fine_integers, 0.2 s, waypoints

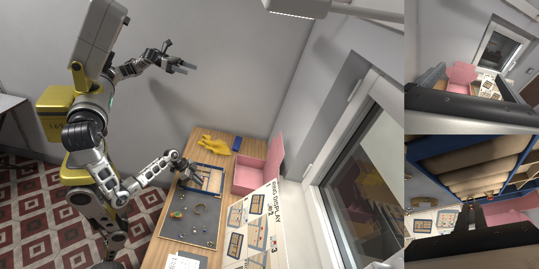R 501 -129 61, 70 -29 -65, 38 92 -1, 12. L 448 148 530, 85 -52 -7, -51 -85 14, 110. Base. Camera 253 -822 903, 24 77 -60, 97 -21 12
50147,-12868,6071,4388,22400,-2124,1205,44845,14838,53039,19689,-4157,17662,11000,0,0,0

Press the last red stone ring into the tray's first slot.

50080,-12844,4912,4385,22414,-2106,24,44838,14841,53012,19688,-4159,17666,11000,-22,-6,3
